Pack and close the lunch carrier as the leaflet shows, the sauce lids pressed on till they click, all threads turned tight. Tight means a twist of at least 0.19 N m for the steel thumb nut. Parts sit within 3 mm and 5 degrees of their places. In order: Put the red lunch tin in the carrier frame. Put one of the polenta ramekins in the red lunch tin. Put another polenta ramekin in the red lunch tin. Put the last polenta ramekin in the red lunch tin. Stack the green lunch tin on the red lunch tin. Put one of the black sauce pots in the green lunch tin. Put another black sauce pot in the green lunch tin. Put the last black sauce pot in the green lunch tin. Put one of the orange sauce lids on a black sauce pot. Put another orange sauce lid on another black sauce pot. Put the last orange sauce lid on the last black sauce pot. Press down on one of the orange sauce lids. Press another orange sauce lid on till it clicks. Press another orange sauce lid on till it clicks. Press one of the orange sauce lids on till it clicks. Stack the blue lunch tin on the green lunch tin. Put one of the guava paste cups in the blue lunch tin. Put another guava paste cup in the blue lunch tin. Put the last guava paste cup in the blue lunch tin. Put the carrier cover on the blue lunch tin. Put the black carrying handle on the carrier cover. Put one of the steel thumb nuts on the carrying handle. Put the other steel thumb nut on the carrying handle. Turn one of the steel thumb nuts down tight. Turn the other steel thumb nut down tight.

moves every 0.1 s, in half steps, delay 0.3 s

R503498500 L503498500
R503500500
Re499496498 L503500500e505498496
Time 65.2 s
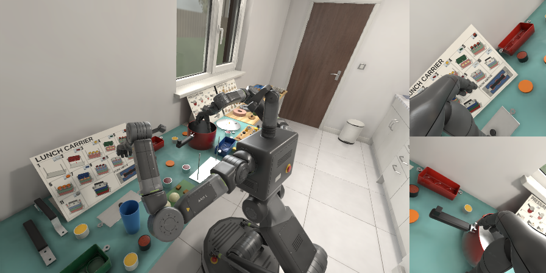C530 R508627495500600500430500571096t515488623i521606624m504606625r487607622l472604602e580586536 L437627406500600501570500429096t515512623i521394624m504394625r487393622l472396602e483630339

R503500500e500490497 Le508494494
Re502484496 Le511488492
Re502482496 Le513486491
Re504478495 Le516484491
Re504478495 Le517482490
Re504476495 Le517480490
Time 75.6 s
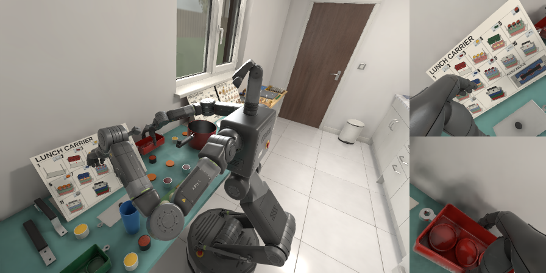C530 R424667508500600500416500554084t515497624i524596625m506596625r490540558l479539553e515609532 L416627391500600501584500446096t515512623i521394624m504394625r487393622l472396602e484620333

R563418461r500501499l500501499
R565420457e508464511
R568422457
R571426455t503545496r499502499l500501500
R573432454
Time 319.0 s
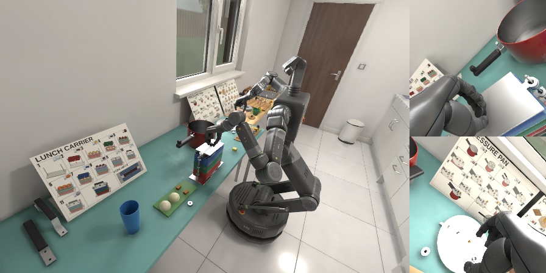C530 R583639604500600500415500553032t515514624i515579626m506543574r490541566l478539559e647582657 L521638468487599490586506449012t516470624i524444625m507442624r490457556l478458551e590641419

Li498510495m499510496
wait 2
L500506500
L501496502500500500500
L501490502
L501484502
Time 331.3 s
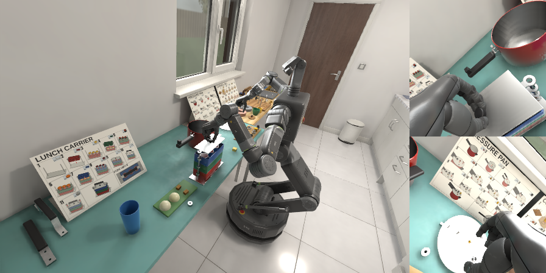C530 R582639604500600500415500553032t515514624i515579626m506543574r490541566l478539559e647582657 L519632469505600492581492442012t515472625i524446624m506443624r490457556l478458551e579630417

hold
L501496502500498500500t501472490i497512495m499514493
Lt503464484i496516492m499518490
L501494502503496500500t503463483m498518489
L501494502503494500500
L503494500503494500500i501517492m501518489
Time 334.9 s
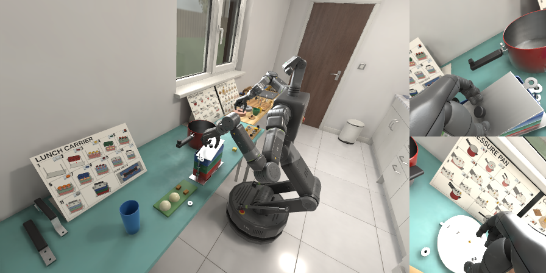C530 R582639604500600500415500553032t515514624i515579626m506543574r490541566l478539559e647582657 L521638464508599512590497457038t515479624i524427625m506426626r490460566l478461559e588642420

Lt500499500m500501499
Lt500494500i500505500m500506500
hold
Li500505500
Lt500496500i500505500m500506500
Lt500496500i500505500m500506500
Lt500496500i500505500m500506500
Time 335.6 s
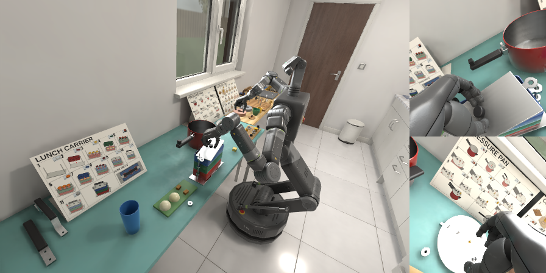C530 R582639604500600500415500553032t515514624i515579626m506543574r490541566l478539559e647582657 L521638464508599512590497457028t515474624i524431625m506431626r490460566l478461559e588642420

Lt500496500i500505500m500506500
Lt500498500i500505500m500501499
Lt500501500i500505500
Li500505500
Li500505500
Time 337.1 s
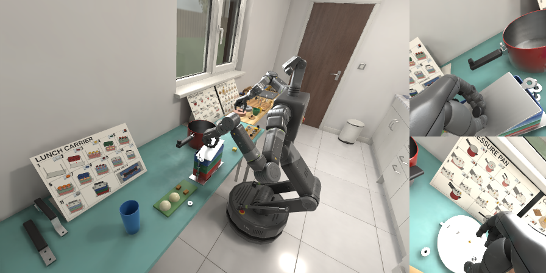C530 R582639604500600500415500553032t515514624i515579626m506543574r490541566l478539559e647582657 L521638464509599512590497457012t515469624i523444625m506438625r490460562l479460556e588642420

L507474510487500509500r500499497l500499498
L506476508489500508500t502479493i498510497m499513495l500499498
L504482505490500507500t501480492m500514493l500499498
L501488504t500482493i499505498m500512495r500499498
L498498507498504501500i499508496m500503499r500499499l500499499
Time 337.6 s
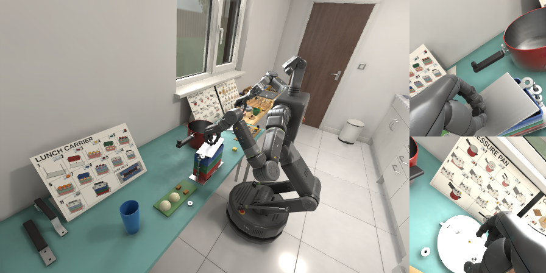C530 R582639604500600500415500553032t515514624i515579626m506543574r490541566l478539559e647582657 L522633466502600503590499457002t518462623i522451623m505439625r490459558l478459553e586638418

L494502509500508500500i499509496r500499499
L493502510500510500500t499505503i502501501m501497504r500501510l501502508
L494500509500510500500t499503503m501497504
L496498508500508500500m501498504
L499498506t500498501m500502501
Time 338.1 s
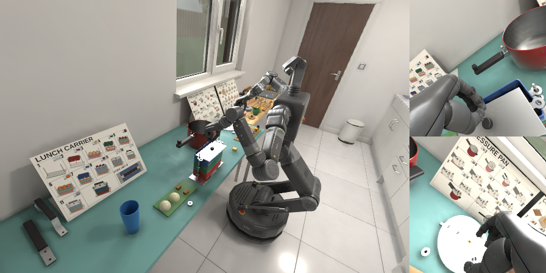C530 R582639604500600500415500553032t515514624i515579626m506543574r490541566l478539559e647582657 L521632467500600500588500453000t516457622i523449624m506449622r490459558l478459552e584637418

Lt501495498i499503499m500502499r499500500
Lt501488496i498506498m499505497r500500498l500500499
Lt501494497i499502499m500500498
Lt500508500i500489501m500489501r500500499
Lt500520501i500485500m500481501r500500501l500500501
Lt500521501i500481500m500481501
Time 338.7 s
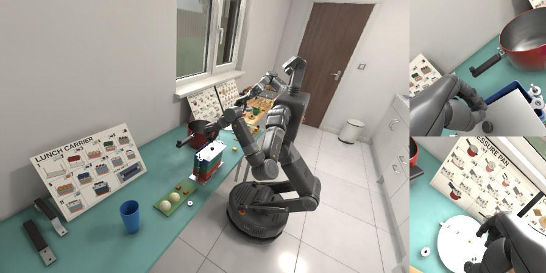C530 R582639604500600500415500553032t515514624i515579626m506543574r490541566l478539559e647582657 L520632468500600500587500450000t515458624i524450625m506448624r490460566l479461559e584636418

Li500486500
hold
hold
hold
hold
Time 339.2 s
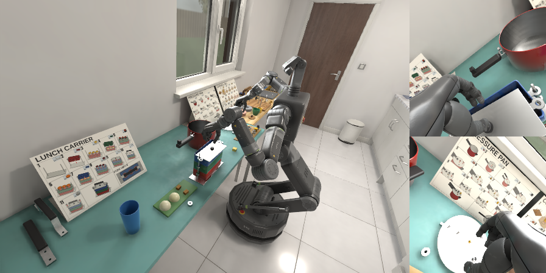C530 R582639604500600500415500553032t515514624i515579626m506543574r490541566l478539559e647582657 L520632468500600500587500450033t515477624i524430625m506428625r490460566l479461559e584636418

hold
L504500495500502500500
L508502487501502502500
L513508483502504503500
L513512483501506504500
L511518487500506503500
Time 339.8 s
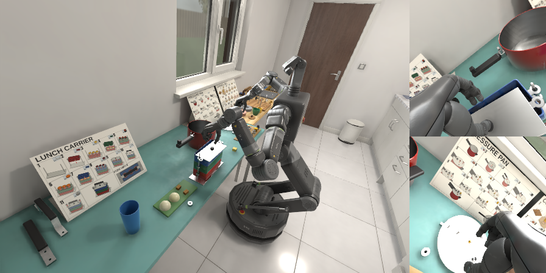C530 R582639604500600500415500553032t515514624i515579626m506543574r490541566l478539559e647582657 L521632467500600501586500449036t515479624i524428625m506427625r490460566l479461559e584637418

L507522492501504502500
L503524498501502502500
L502522499
L501518502
L501514502
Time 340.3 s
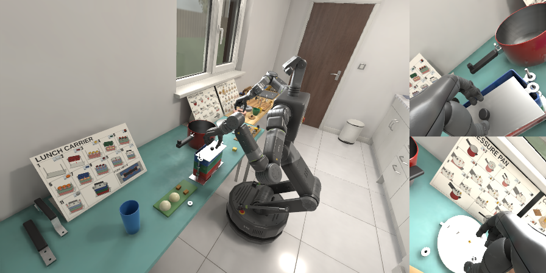C530 R582639604500600500415500553032t515514624i515579626m506543574r490541566l478539559e647582657 L523637463497600502584504446036t515479624i524428625m506427625r490460566l479461559e590643420

hold
hold
hold
L500500503t500496500i500505500m500504500
Lt500490500m500509500
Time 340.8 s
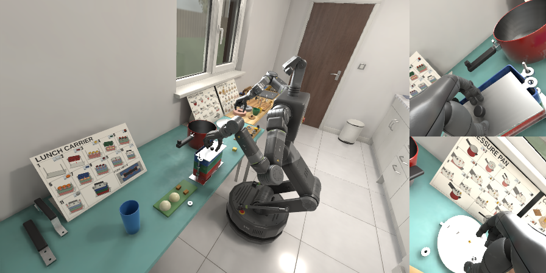C530 R582639604500600500415500553032t515514624i515579626m506543574r490541566l478539559e647582657 L523641462497600502584504446036t515479624i524428625m506427625r490460566l479461559e594646421

L500500503t500496500i500506500m500510500
Lt500496500i500506500m500504500
Lt500497500m500503500
hold
Lt500497500
Lt500496499i499504499m500502499
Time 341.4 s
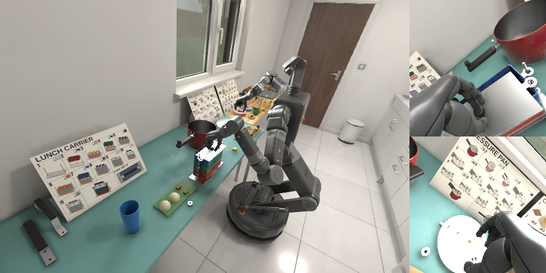C530 R582639604500600500415500553032t515514624i515579626m506543574r490541566l478539559e647582657 L523641463497600502584504446022t515473624i524436626m506436625r490460566l479461559e594646421

Lt501486496i499508497m500507497r500500498l500500498
Lt502477492i498512496m499511495r500500497l501500497
Lt502482494i499509497m500509497
Lt501487496i499507498m500507497r500500497l501499497
Lt501489497m500507498r500500497
L500496503t501491497i499505499m500506498l500500498
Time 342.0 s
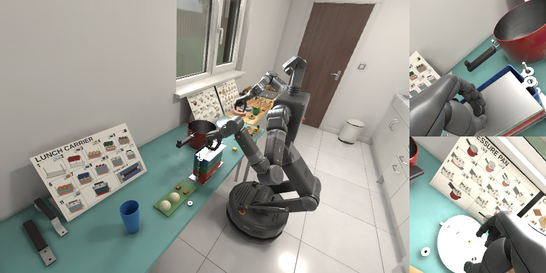C530 R582639604500600500415500553032t515514624i515579626m506543574r490541566l478539559e647582657 L523642463497600502584504446013t515467623i524440625m506438624r490460563l479461557e594646421

L501492504t501493498i499504499m500505498r500500497l500500498
L502488506t500494498i499503499m500504498l500500498
L503484508t500496499i499502499m500503499r500499497l500499498
L503484508t500497499m500502499
L503486508i499501500l500499499
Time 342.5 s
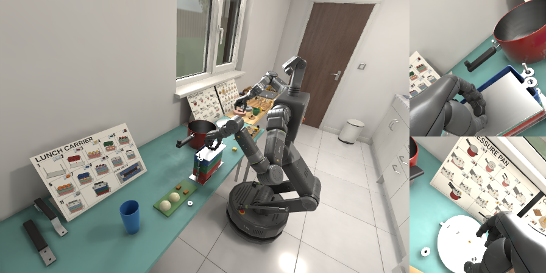C530 R582639604500600500415500553032t515514624i515579626m506543574r490541566l478539559e647582657 L523641463497600502584504446014t515469624i524441625m507438625r490460559l479460554e593646421

L504488505t500495499i499502500r500499500
Lt501493498i499503499m500503499r499499499
Lt500497500i500502500m500501500r499499500
Lt500499500r500500501l500500501
L500500503r500500501
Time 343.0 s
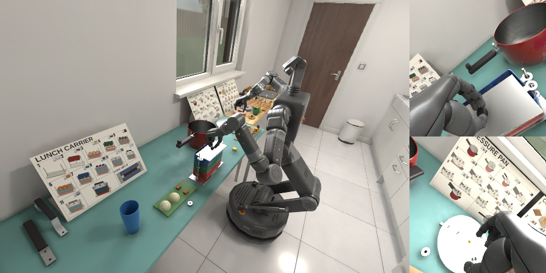C530 R582639604500600500415500553032t515514624i515579626m506543574r490541566l478539559e647582657 L524638464497600502584504446009t515465623i523442625m507439624r490458558l478459552e592645421

Lt500504500i500496500m500498500r500500502
Lt500510501i501489501m500492501r500501504l500500502
Lt500514501i501485500m500488501l500501503
Lt499512502i501487501m500489501l500501503
Lt499507501i500493500r500500502l500501502
L501498502r500500502l500500502
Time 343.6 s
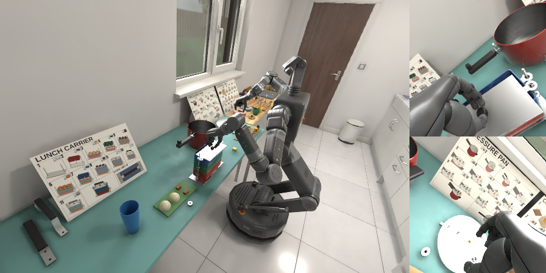C530 R582639604500600500415500553032t515514624i515579626m506543574r490541566l478539559e647582657 L524638464497600502584504446019t516470623i523437625m507435625r490459561l478459554e591645421

Lt500501500r500500502
Lr500500502l501500502
Lr500500502
hold
L498504501499500498500l500501501
L496508501
L497510502497502500500
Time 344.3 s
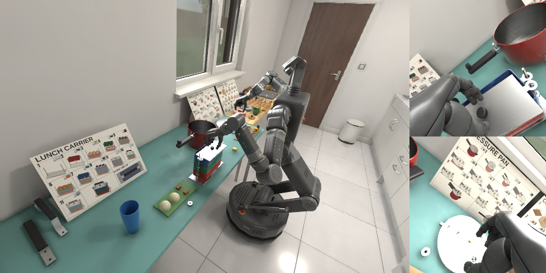C530 R582639604500600500415500553032t515514624i515579626m506543574r490541566l478539559e647582657 L524638464497600502584504446038t515480625i524427625m507426625r490459565l479460558e592645421

L500510503
L500510503500500500500
L501506502
L501502502
hold
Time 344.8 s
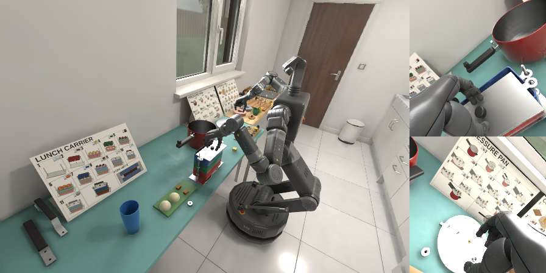C530 R582639604500600500415500553032t515514624i515579626m506543574r490541566l478539559e647582657 L523641464498600501584503445038t515480625i524427625m507426625r490459566l478461559e593645421

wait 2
Lt501495500i500505500m500505500
hold
Li500505500m500505500
Lt500495500i500505500m500505500
Lt500495500i500505500m500505500
Lt500495500i500505500m500505500
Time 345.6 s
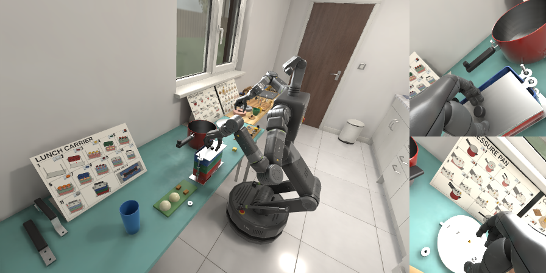C530 R582639604500600500415500553032t515514624i515579626m506543574r490541566l478539559e647582657 L523641464498600501584502445031t515477625i524431625m507431625r490459566l478461559e593645421

Lt500494500i500505500m500506500
Lt500494500i500505500m500505500
Lt500493500i500505500m500503500
Lt500493499i500506500m500500499
Li499502499m500504498l501500500
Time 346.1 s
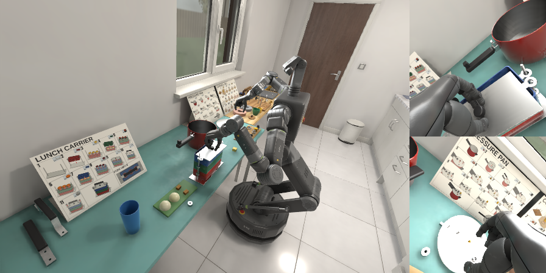C530 R582639604500600500415500553032t515514624i515579626m506543574r490541566l478539559e647582657 L523641464498600501584502445021t515473625i524438625m507437626r490459566l478461559e593645421

Lt501485495i498506497m499509496r500500498l501500499
Lt503477492i498510496m499513495r500500497l501500497
Lt503474490i498512495m499513494
Lr500500497
Lm499513495r500500497l501499498
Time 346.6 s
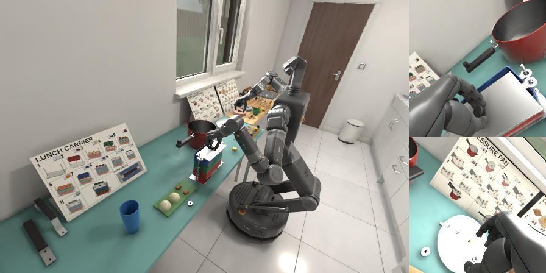C530 R582639604500600500415500553032t515514624i515579626m506543574r490541566l478539559e647582657 L523641464498600501584502445015t515470625i524441625m507439625r490459565l479461559e593645421

Ll501499498
Lr500500497l501499498
Lm500513494l500500498
hold
L500498503i498510496r500499497l500500498
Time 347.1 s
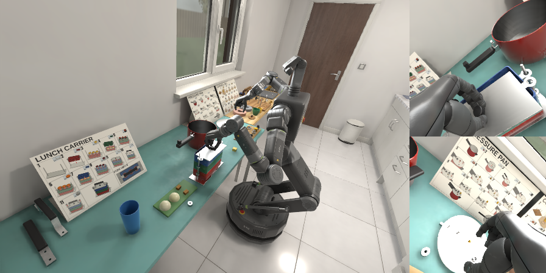C530 R582639604500600500415500553032t515514624i515579626m506543574r490541566l478539559e647582657 L523641464498600501584503445012t515468624i524442625m506439626r490459561l479460555e593646421

L500494503
L501488502
L501482502r499499499l500499499
L501480504
L501476504
L502476503r500499499l500499499
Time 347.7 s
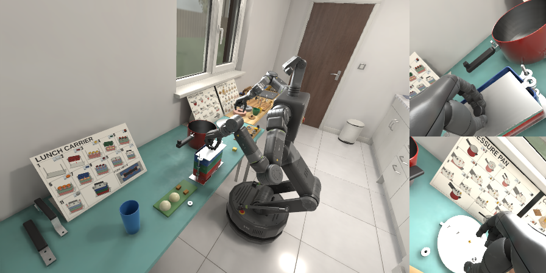C530 R582639604500600500415500553032t515514624i515579626m506543574r490541566l478539559e647582657 L523640464498600501584502445012t515468624i524443625m506439625r490459557l479460552e592645421

L501478502
L500480503
L500480503
L498484504
L496488508500498500500
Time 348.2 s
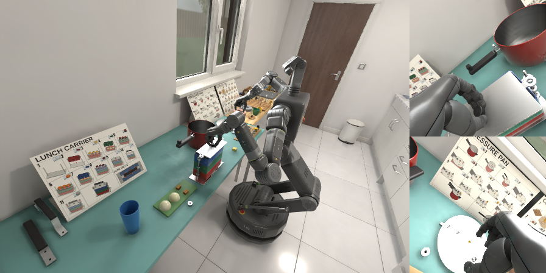C530 R582639604500600500415500553032t515514624i515579626m506543574r490541566l478539559e647582657 L523636464498600501584503445012t515468624i524442625m506439625r490458556l478458551e589643420

L494492512
L492494513498498501500
L491496512498498501500
L492496513500498500500
L493496510
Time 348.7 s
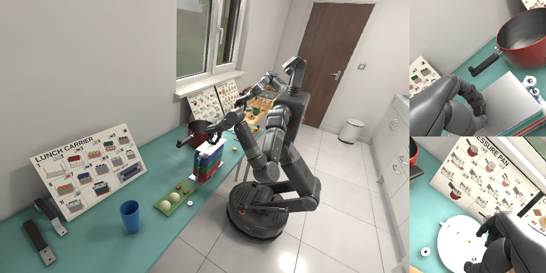C530 R582639604500600500415500553032t515514624i515579626m506543574r490541566l478539559e647582657 L522633465498600501584503446012t515468624i524442625m506439625r490457556l478458551e586640419

L496496508501498502500
L498498504
L500498503
hold
hold
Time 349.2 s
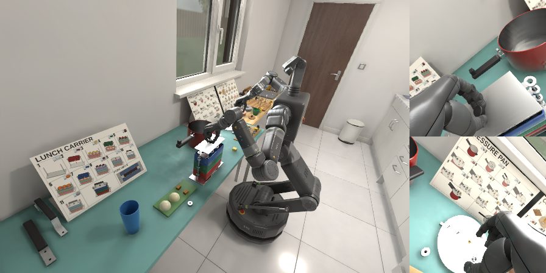C530 R582639604500600500415500553032t515514624i515579626m506543574r490541566l478539559e647582657 L520633468497600501585503448012t515468624i524442625m506439625r490457556l478458551e585639419

L502498503
hold
L502502503
L501504502
L501504502
L501504502
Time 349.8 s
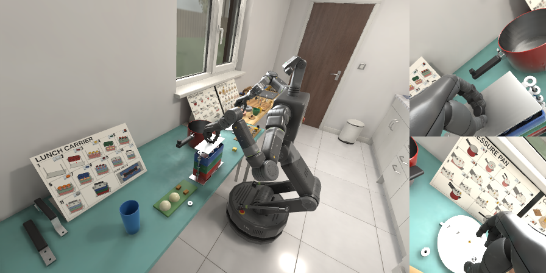C530 R582639604500600500415500553032t515514624i515579626m506543574r490541566l478539559e647582657 L520633468497600501585503448012t515468624i524442625m506439625r490457556l478458551e585639419

L501506502
L501504502
L501502502
hold
hold
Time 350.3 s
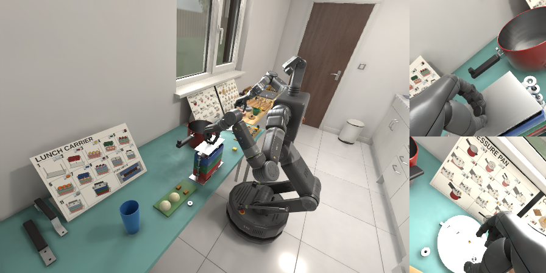C530 R582639604500600500415500553032t515514624i515579626m506543574r490541566l478539559e647582657 L520635468497600501585503448012t515468624i524442625m506439625r490457556l478458551e586640419

hold
L501502502
L501508502
L501512502
L501512502
L501512502
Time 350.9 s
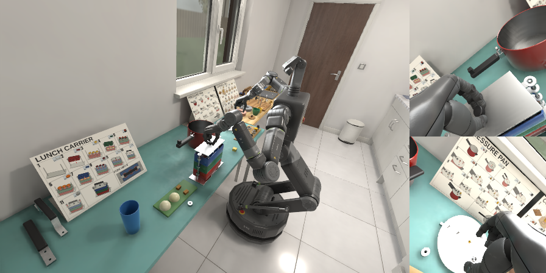C530 R582639604500600500415500553032t515514624i515579626m506543574r490541566l478539559e647582657 L520636468497600502585503448012t515468624i524442625m506439625r490457556l478458551e587641420

L500510503
L500508503
L501506502
hold
hold
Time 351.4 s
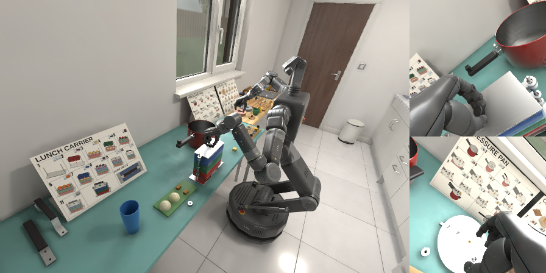C530 R582639604500600500415500553032t515514624i515579626m506543574r490541566l478539559e647582657 L520640468497600502585503448012t515468624i524442625m506439625r490457556l478458551e589643420

hold
L501498502t501487496i499505498m500507497
Lt499500500i500501500m500501500
Lt500501500i500499500m500499500
Lt500501500i500498500m500498500
Lt500501500i500498500m500498500
L500496503t500502500i500497500m500497500
L500486503t500508499i500491500m500492499r500500503l500501503
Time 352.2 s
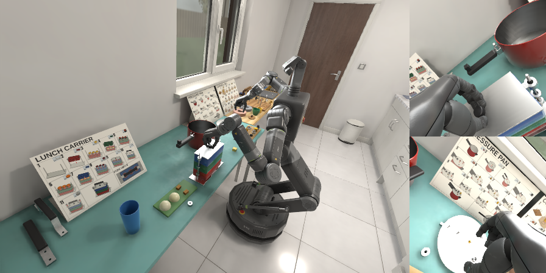C530 R582639604500600500415500553032t515514624i515579626m506543574r490541566l478539559e647582657 L520641468497600501585503448017t515471625i525440625m507437626r490457556l478458551e590644420

L500476503i499490500r500501504
L496466501499496498500t500505500r500502507l501502506
L486464498500490497500i499496500m500498500l500501504
L468472494503482498500r500500504l500500503
L450484490504476499500r500500502l500500502
L442494488504470499500r500500502
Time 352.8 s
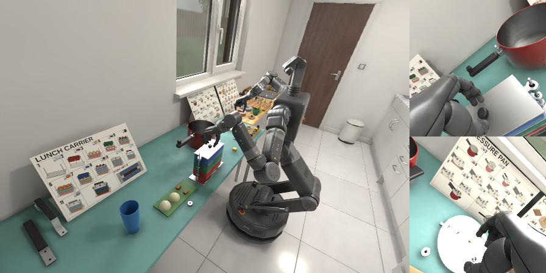C530 R582639604500600500415500553032t515514624i515579626m506543574r490541566l478539559e647582657 L520636468498600501586503450033t515478624i524430625m507429625r490459561l478460555e585639419

L442500488503466498500r500500502
L444502489506464498500r500500502l501500501
L447502489506464498500
L450504490504464499500e484474495
L452504488506466501500l500501501e484472495
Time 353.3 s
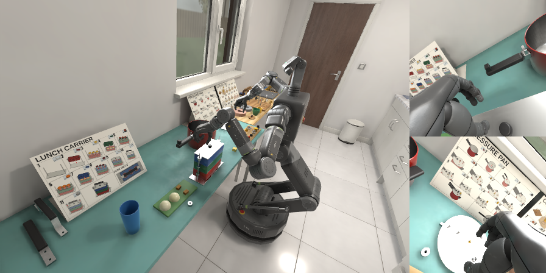C530 R582639604500600500415500553032t515514624i515579626m506543574r490541566l478539559e647582657 L508634465499600504595502470034t515478625i524429625m507429625r490459565l478460558e580634418

L452506488506466501500
L453506490506466501500
L451506491506464501500
L451508491506464501500
L449510488507464502500
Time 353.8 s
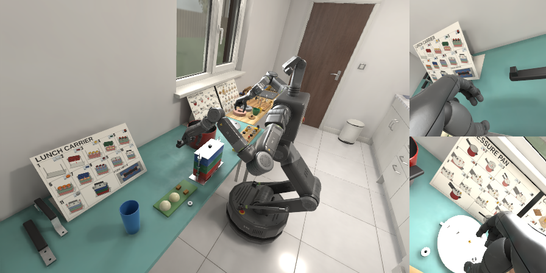C530 R582639604500600500415500553032t515514624i515579626m506543574r490541566l478539559e647582657 L494635461499600510600501502034t515478625i524429625m507429625r490459566l479461559e574627417

L449512488507466502500
L450514490505468504500
L450516490504470502500
L461522491504476502500
L475522493502482503500
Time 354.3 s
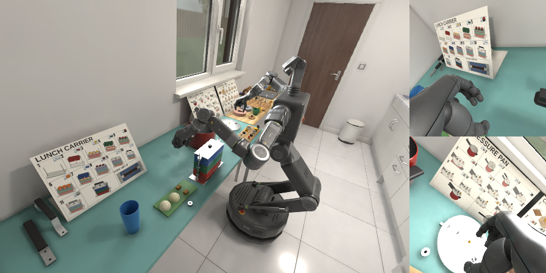C530 R582639604500600500415500553032t515514624i515579626m506543574r490541566l478539559e647582657 L480639458494599515594500534034t515478625i524429625m507429625r490459566l478461559e568617418

L489514498
L497502500
hold
L501498502500500500500
hold
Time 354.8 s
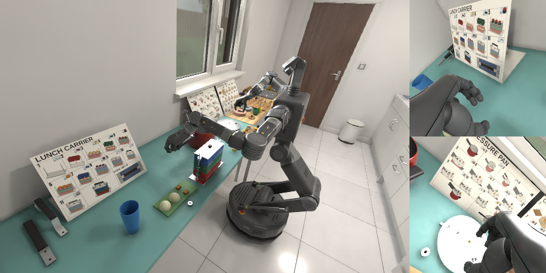C530 R582639604500600500415500553032t515514624i515579626m506543574r490541566l478539559e647582657 L471644456490598516586501551034t515478625i524429625m507429625r490459566l478461559e564604418

hold
hold
hold
L504496502
hold
hold
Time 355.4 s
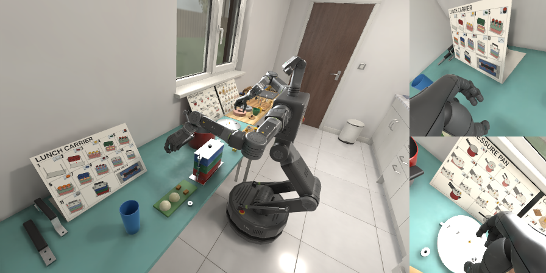C530 R582639604500600500415500553032t515514624i515579626m506543574r490541566l478539559e647582657 L470644456490598516586501551034t515478625i524429625m507429625r490459566l478461559e564604418

hold
B500502500
B501506500
B503514500
L499500498 B505521500
B506528499
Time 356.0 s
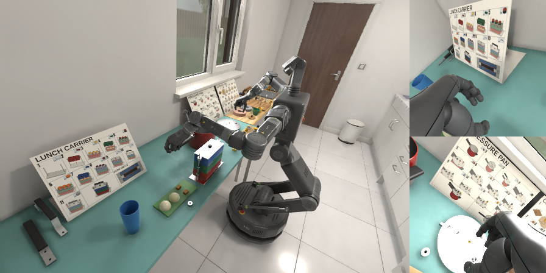C530 R582639604500600500415500553032t515514624i515579626m506543574r490541566l478539559e647582657 L471644456490598516586501551034t515478625i524429625m507429625r490459566l478461559e564605418

B507535499
B508541499
B510546500
B511550499
B512555499
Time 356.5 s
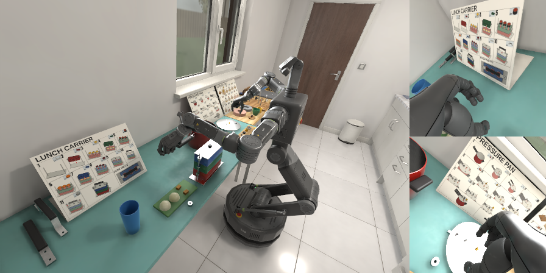C530 R572639593500600500415500553032t515514624i515579626m506543574r490541566l478539559e635582644 L460644446490598516586501551034t515478625i524429625m507429625r490459566l478461559e551604406

B512558499
B512560499
B513562499
B513563499
B513563499
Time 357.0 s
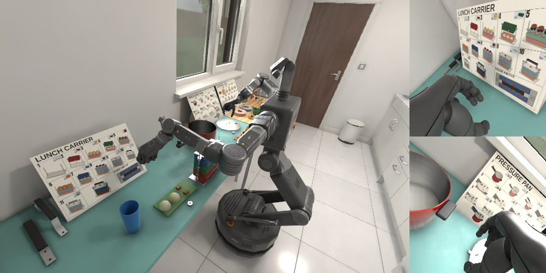C530 R553639574500600500415500553032t515514624i515579626m506543574r490541566l478539559e618582627 L441644427490598516586501551034t515478625i524429625m507429625r490459566l478461559e534604389

B513562499
B513560499
B512558499
B511554499
B510550499
